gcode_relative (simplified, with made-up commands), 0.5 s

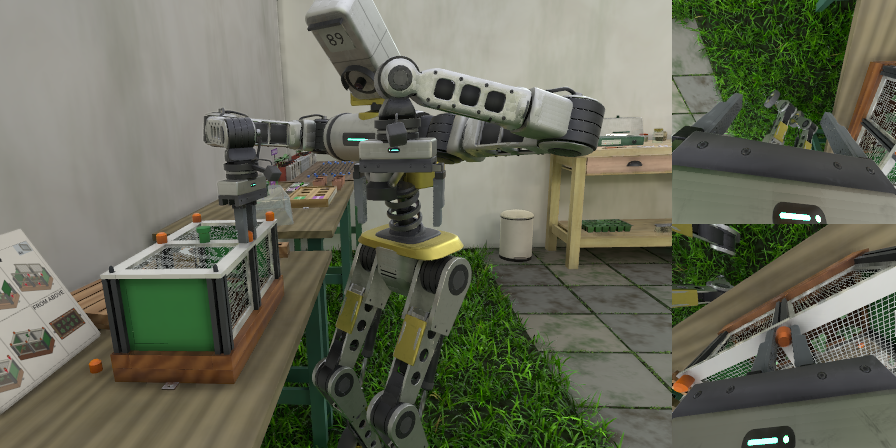R 436 10 216, 1 1 -100, 87 50 1, 21. L 349 361 292, 0 0 -100, 50 -87 0, 110. Base. Camera 873 866 457, -60 -76 -23, -78 63 -5

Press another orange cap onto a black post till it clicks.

T1 G91 G1 X0.8 Y0.5 Z8.9 A0.0 B0.2 C-0.1 S41.7
